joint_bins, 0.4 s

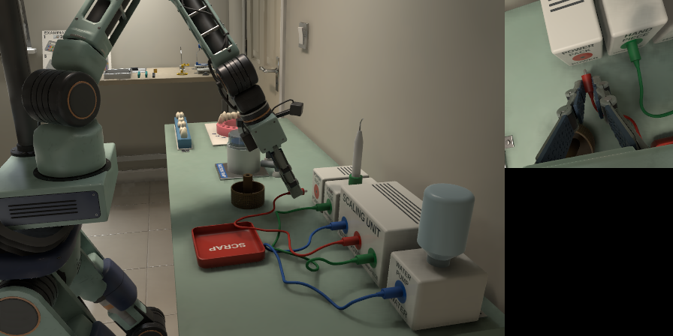R joints 127 -40 112 134 95 37 -86, 492 -30 57, 44 0 -90, 1 -100 0, 14. Torso joints 357. Base. Camera 222 -914 450, 18 92 -35, 98 -20 0

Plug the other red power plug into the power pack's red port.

132 122 131 118 123 130 139 0 128 128 128 128
